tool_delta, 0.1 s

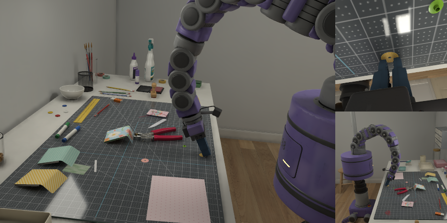R 171 500 953, 44 90 -3, 7 0 100, 10. Base. Camera 524, 3 35 93, 100 -7 0

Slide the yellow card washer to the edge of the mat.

R497500504500500500501 B500500500
